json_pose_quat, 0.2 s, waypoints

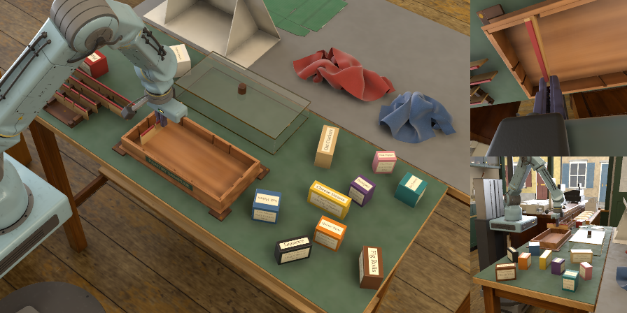R 490 -130 90, 0 0 -100, -3 -100 0, 3. Base. Camera -273 -897 1219, 53 37 -76, 60 -80 3
{"arm": {"position": [0.490, -0.130, 0.090], "rotation": [0.000, 1.000, -0.015, 0.002], "gripper": 0.003}, "base": [0.000, 0.000, 0.000]}

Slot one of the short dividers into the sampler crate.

{"arm": {"position": [0.491, -0.132, 0.082], "rotation": [0.001, 1.000, -0.013, 0.003], "gripper": 0.000}}
